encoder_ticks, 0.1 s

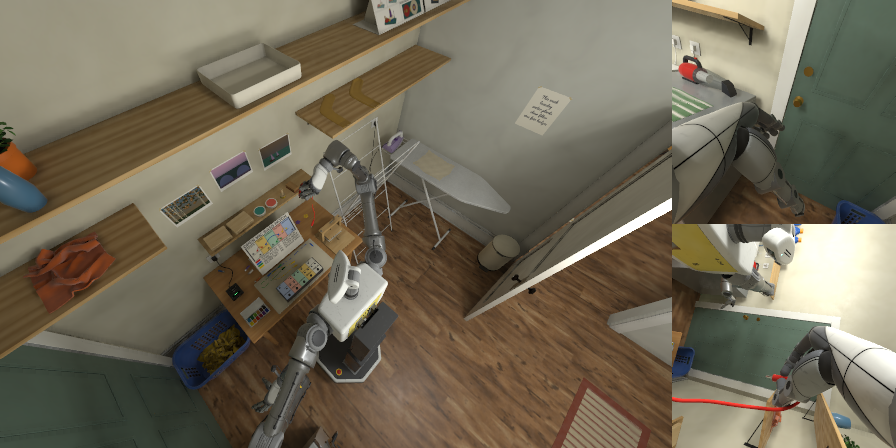R joints 100 61 -14 99 132 -82 -58, 448 -93 1756, 58 60 -56, -71 71 3, 0, tips 18 41 123, 19 61 124, 7 48 68, -11 46 60. L joints -55 81 -40 138 -26 -102 -141, 118 582 1044, 59 47 -66, 59 -81 -4, 104, tips 9 10 133, 25 -112 135, 6 -113 135, -11 -113 131. Torso joints 920. Base. Camera -158 308 2603, 38 -39 -84, -72 -70 0
3186,2737,1893,3179,3545,1116,1385,0,18,41,123,19,61,124,7,48,68,-11,46,60,1427,2965,1598,3613,1752,886,449,104,9,10,133,25,-112,135,6,-113,135,-11,-113,131,920,0,0,2048

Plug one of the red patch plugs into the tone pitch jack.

3186,2737,1893,3179,3546,1116,1385,0,18,47,120,20,55,120,7,48,68,-11,46,61,1427,2965,1597,3613,1752,886,448,104,9,10,133,25,-112,135,6,-113,135,-11,-113,131,920,0,0,2048
